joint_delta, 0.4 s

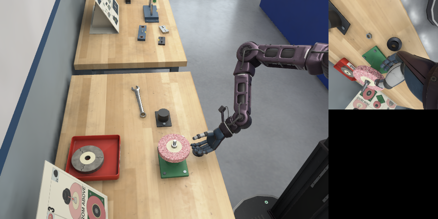R joints 51 61 -101 114 -13 -56 -75, 485 -257 99, 100 -5 0, 0 0 -100, 34, tips 12 16 104, 18 63 105, 3 63 105, -10 63 102, -23 65 92. Torso joints 828. Base. Camera 861 316 940, -27 -65 -71, -94 34 5

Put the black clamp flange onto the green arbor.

R501514479531481480516499t500500500i500500500m500500500r500500500l500500500 B500500500
